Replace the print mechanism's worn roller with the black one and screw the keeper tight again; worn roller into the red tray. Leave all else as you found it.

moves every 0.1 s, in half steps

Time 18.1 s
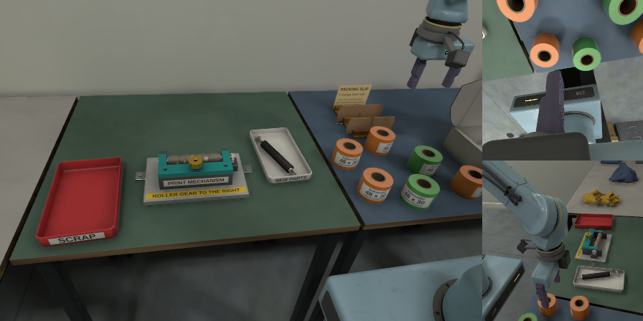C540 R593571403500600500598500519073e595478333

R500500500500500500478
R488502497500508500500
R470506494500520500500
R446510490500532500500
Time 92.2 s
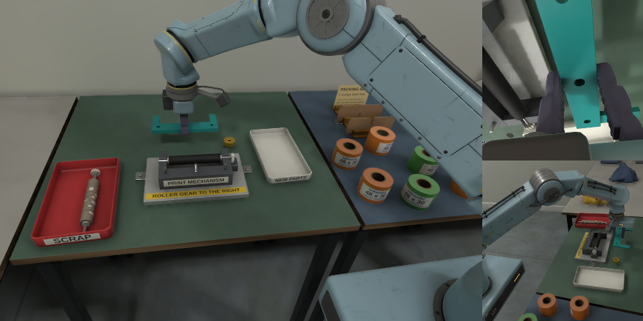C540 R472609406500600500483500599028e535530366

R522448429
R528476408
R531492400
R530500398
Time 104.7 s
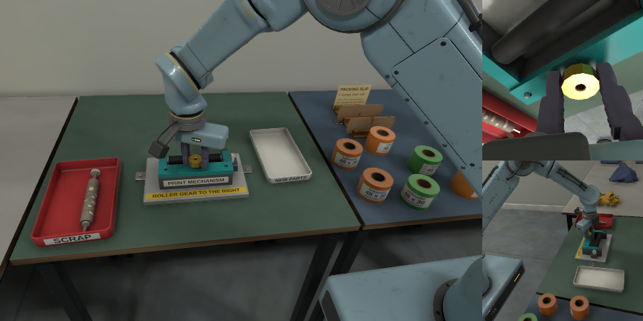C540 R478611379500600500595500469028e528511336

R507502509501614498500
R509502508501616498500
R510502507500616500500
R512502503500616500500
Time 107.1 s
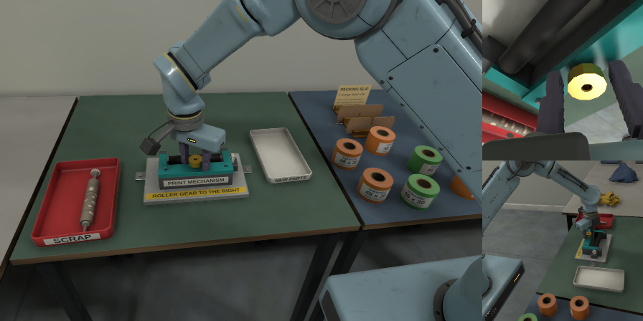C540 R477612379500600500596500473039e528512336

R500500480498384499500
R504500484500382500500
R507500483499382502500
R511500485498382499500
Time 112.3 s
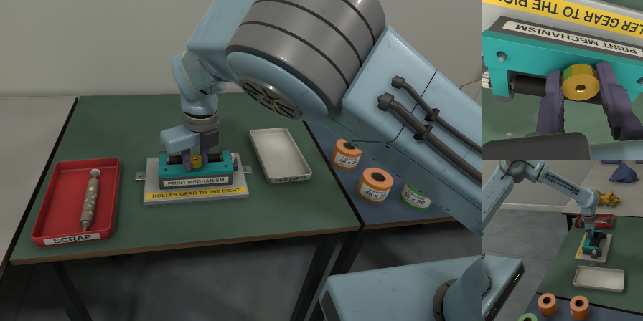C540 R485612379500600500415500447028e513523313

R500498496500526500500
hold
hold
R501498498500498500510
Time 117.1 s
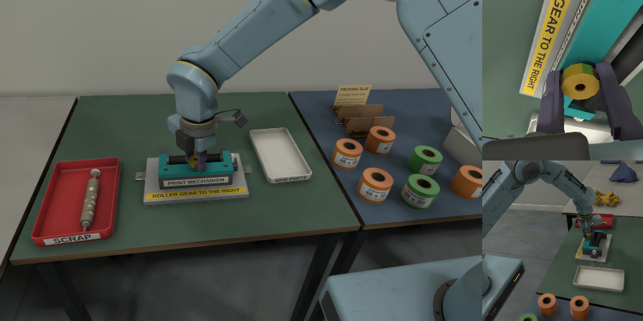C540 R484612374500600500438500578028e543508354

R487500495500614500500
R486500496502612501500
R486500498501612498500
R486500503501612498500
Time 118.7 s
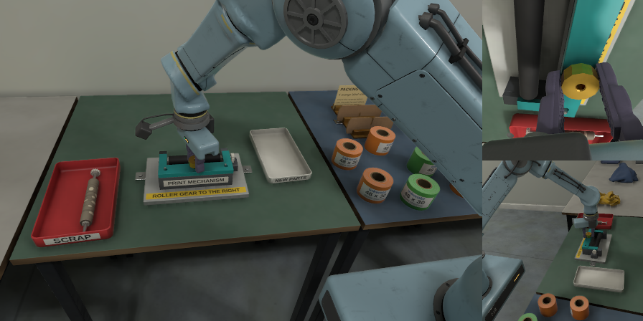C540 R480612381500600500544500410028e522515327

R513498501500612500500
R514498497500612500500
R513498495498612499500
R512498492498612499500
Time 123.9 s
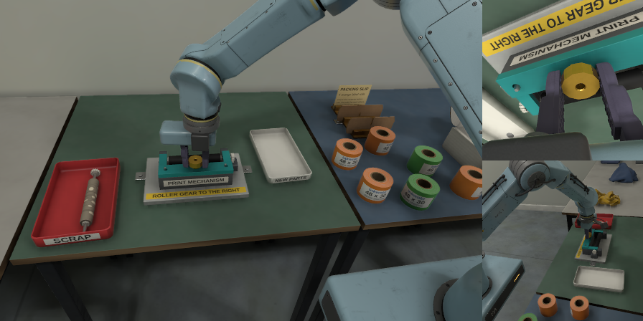C540 R485612377500600499400500507029e549511362

R495500487503610499500
R492500488503612499500
R491500490501610498500
R489500491501612498500
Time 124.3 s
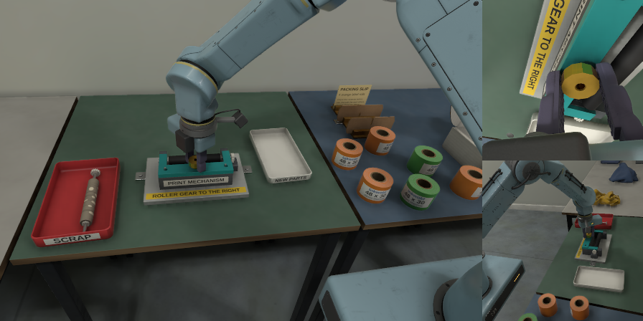C540 R484612374500600500438500578028e544509355

R487500495501612498500
R486500496501612498500
R487500499503612499500
R488500503503614499500
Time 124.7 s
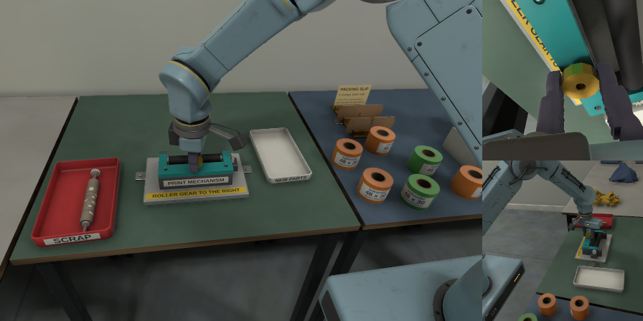C540 R481612374500600500516500599028e538508347

R490500504502612501500e469504461
R491500507503610499500
R492500509501612498500
R493500510501612498500
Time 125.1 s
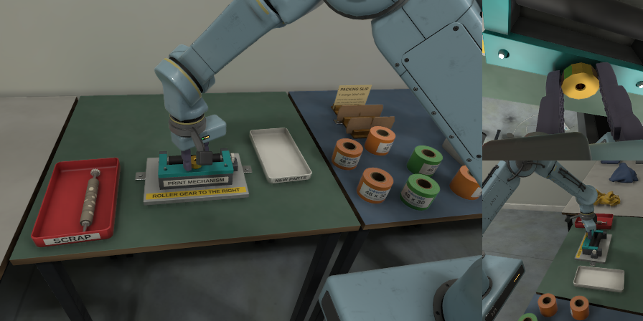C540 R479612375500600500585500553028e532510340

R497500512501612498500
R499500513501612498500
R503500512501612498500
R506500511501612498500
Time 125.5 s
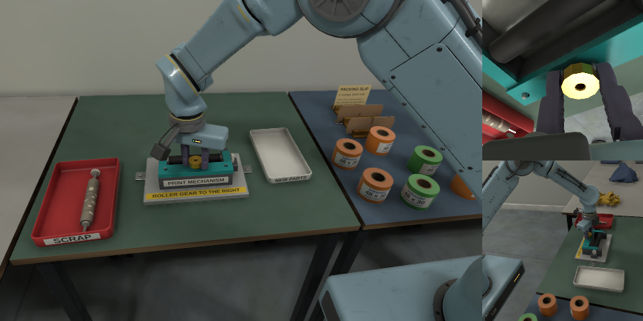C540 R478612378500600500596500472028e527512334

R509500510501610498500
R509500508501612498500
R512500507501612498500
R514498504499612497500
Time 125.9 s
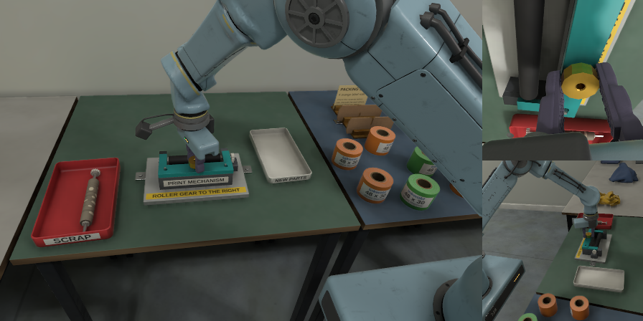C540 R480612381500600500544500410028e522514328

R514498502498612499500
R514498497500612500500
R513498495500610500500
R512498492500610500500
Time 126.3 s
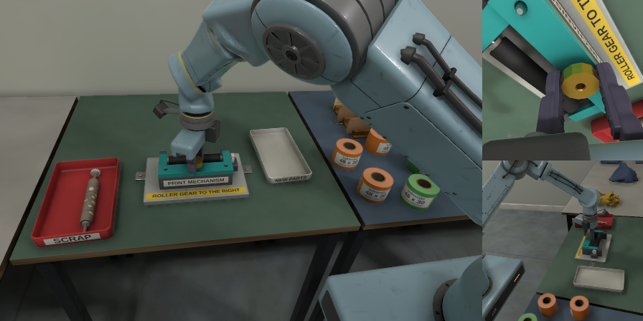C540 R483612381500600500462500407028e517518320

R512498492500608500500
R508498491500592500500
R506498492500568500500
R504498495500540500500
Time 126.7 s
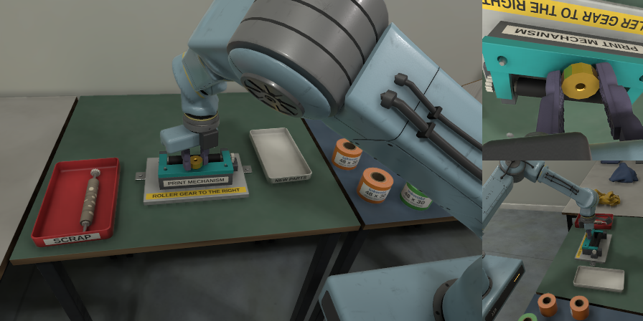C540 R485612379500600500413500451028e513522313

hold
R501498498
hold
R501498498498500499510
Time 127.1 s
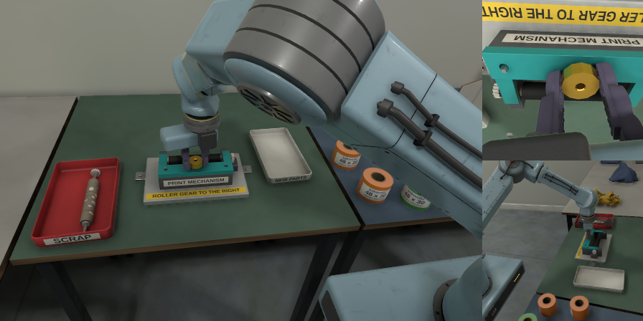C540 R485612379500600500409500458028e513523312

R502498501
R503500503500496500500
R504502506500480500500
R502502510500458500500
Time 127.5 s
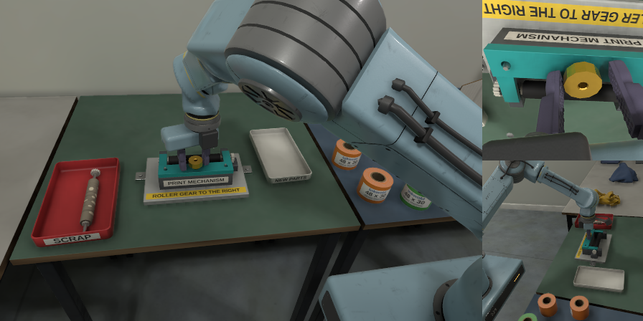C540 R486612379500600500412500453039e513522313

R495500511500426500500
R489500511500398500500
R485500509500386500500
R483500508500384500500
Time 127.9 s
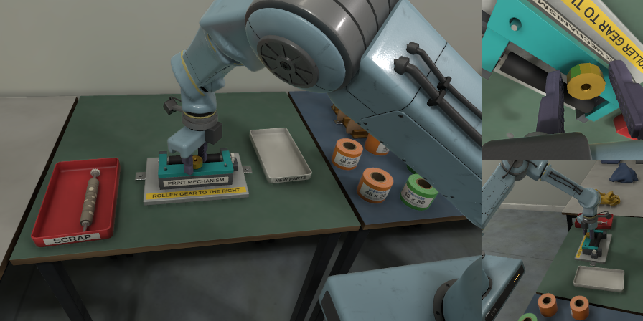C540 R484612382500600500462500407039e517518321

R481500503500384500500
R481500498500384500500
R483500495498384499500
R484500491498384499500
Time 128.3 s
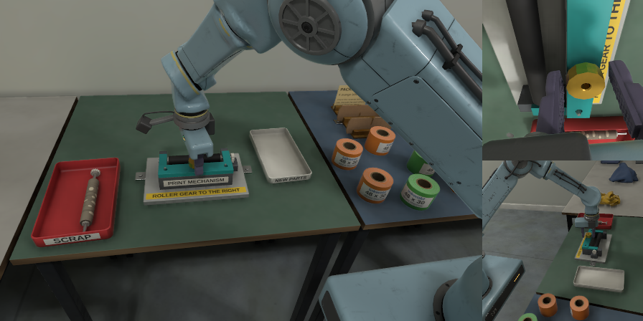C540 R480612381501600500546500411039e522515329

R488498488497384501500e518488525
R489500485499384502500
R494500482500384500500
R497500481500384500500
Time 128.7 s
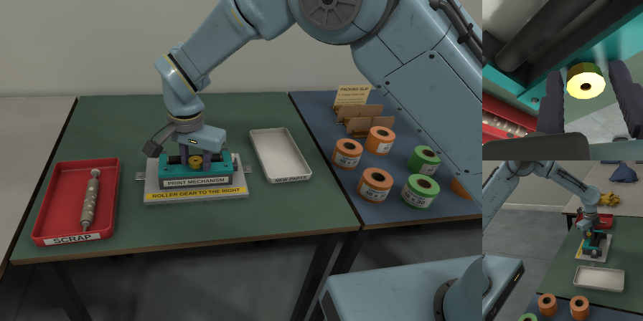C540 R478612378500600500598500479039e526512334

R501500483498384499500
R503500482498384499500
R509500484500384500500
R513500486499384502500
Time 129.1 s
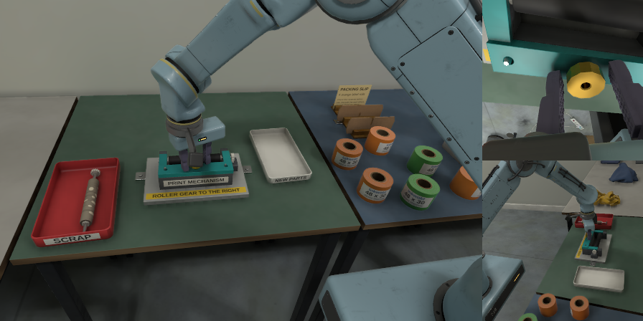C540 R478612375501600500579500561039e532510340

R514500488497384501500
R517500492498384499500
R517500496500384500500
R519500502500382500500
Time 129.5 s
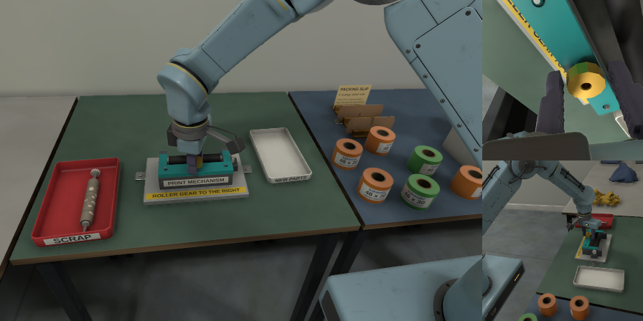C540 R482612373501600500503500600039e538508348

R517500505499384502500
R517500507497386501500
R511500509498404499500
R507500509500430500469
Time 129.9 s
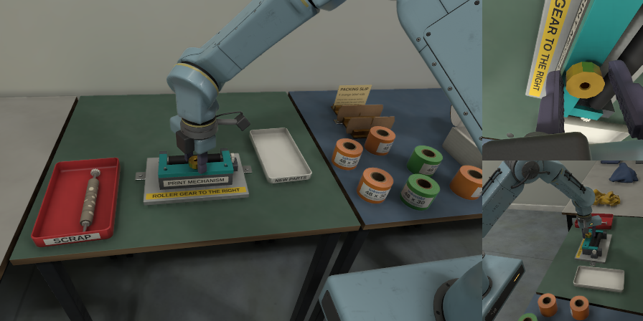C540 R485612374501600500429501571039e544508355

R501500507500460500500
R498500506
R496500498500518500500
R495500496500544500500
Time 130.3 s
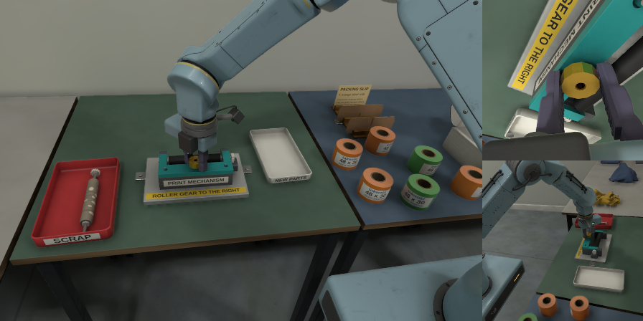C540 R485612375500600500421500561029e545509357

R492500494500576500500
R490500493500602500500
R487500495500616500500
R486500498503618499500
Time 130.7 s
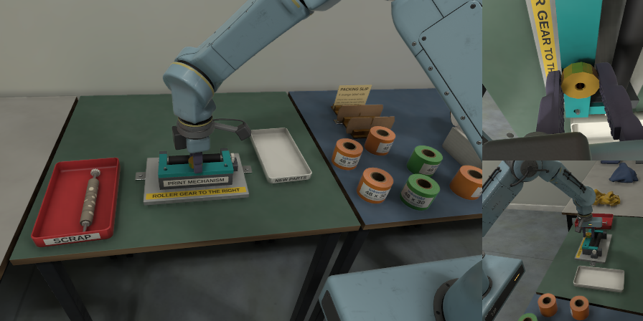C540 R483612374500600499478501598028e541508351

R485500500503618499500
R485500505503620499500
R488500508503620499500
R489500511503620499500
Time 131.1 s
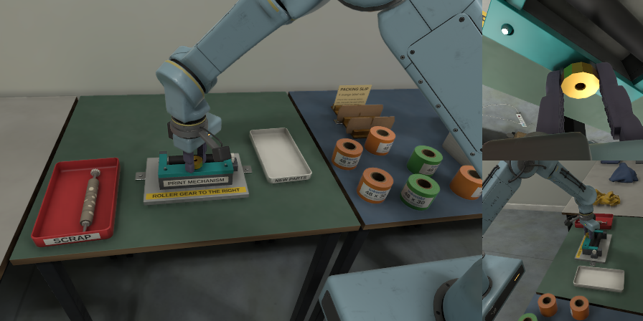C540 R480612374500600499562500578028e534509344

R492500514503620499500
R494500515501618498500
R497500516501618498500e470514463
R502500516501616498500
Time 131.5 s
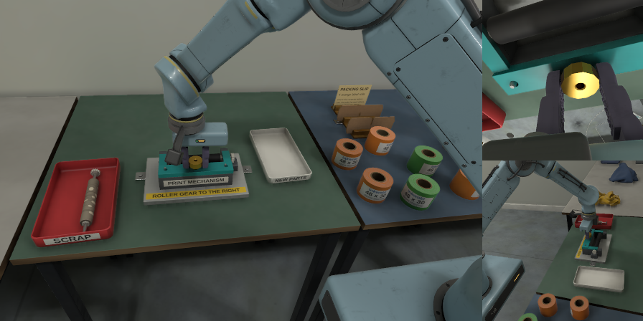C540 R478612377500600499599500512028e528511337

R503500514501602498500
R506500511502582496500
R507500509502572496500
R508500508501570498500
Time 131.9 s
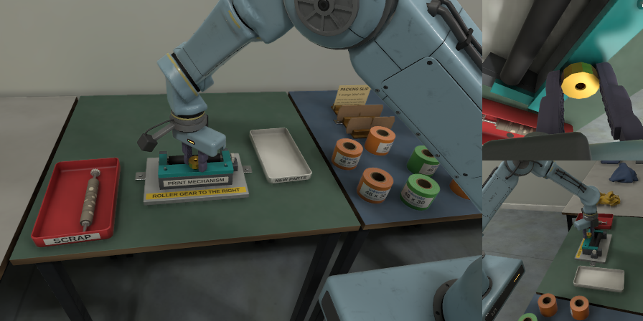C540 R479612379500600500580500440029e524513331

R500500500500500500500
hold
hold
hold
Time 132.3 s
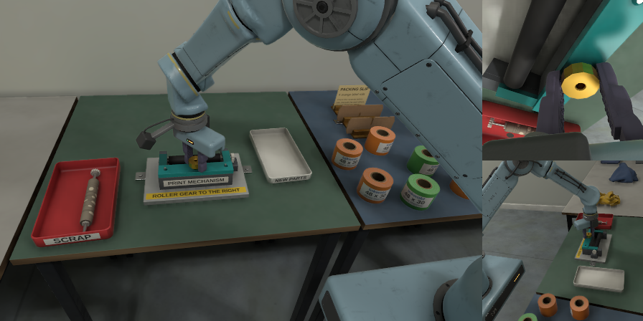C540 R479612379500600500579500439028e524513331

hold
R500500500500500500500
R501500503500520500500
R503500503500540500500
R503500503500534500500
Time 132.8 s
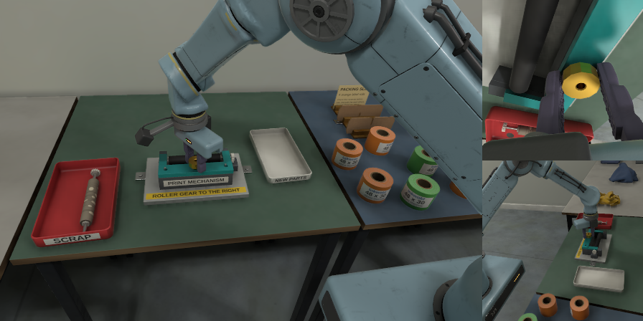C540 R479612380500600500571500429029e524514330

hold
R500500500500506500500
hold
R500500500
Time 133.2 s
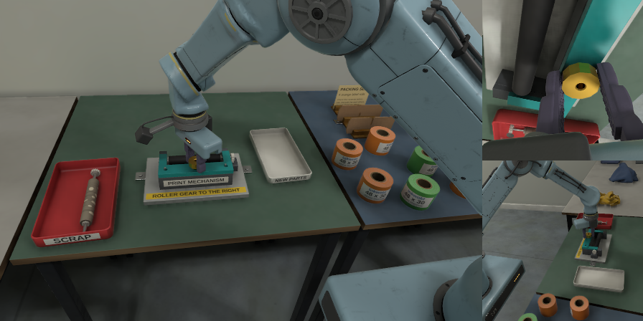C540 R479612380500600500566500425029e523514330

R500500500500502500512
hold
R499500502
R497498503
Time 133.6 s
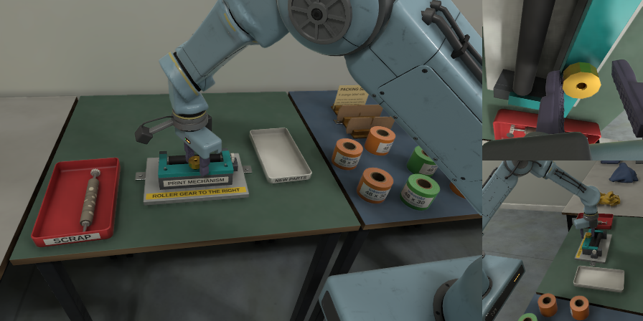C540 R479612380500600500566500425041e523514330

R496492505
R498474504
R499454502
R501426498
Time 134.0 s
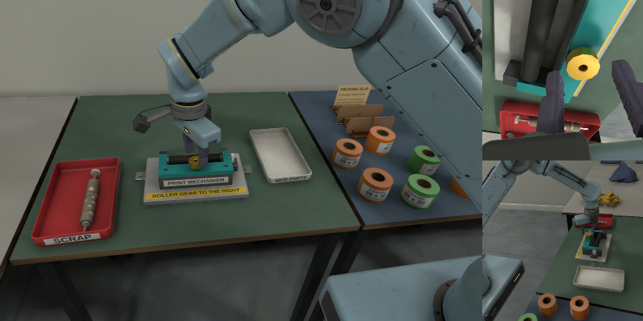C540 R479605381500600500565500424041e525512329

R501410498
R500412500
R499428502
R500460500
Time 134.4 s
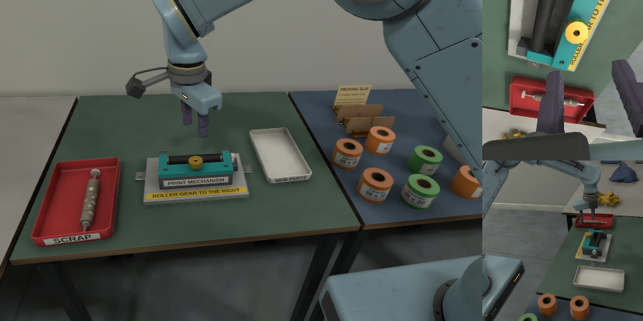C540 R479588381500600500566500424041e530505327

R500486500
hold
hold
hold
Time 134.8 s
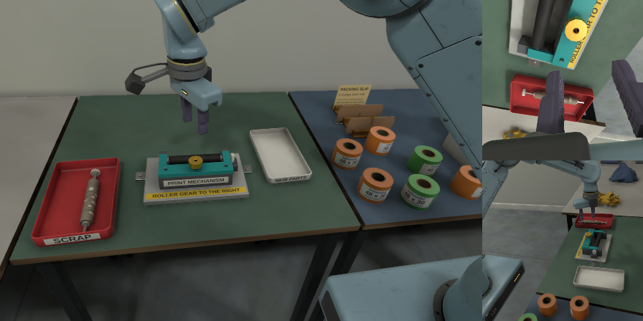C540 R479587381500600500566500424041e531504326

hold
hold
hold
hold
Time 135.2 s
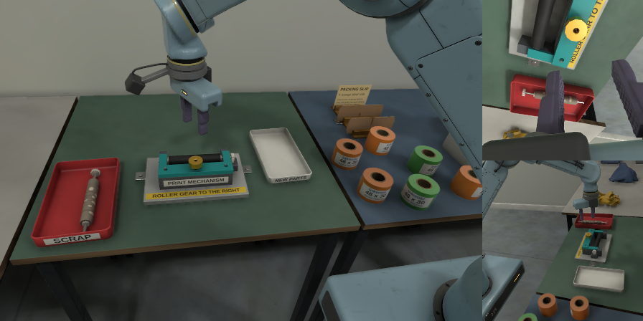C540 R479587381500600500566500424041e531504326

hold
hold
hold
hold
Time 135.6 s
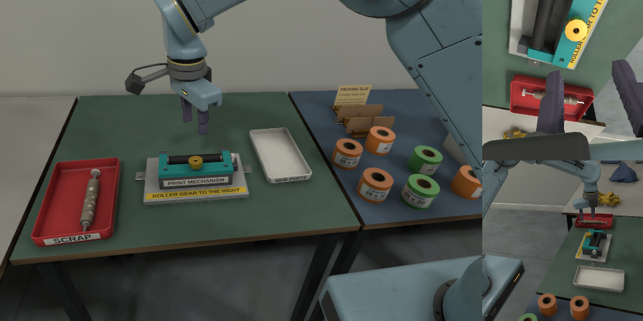C540 R479587381500600500566500424041e531504326

done
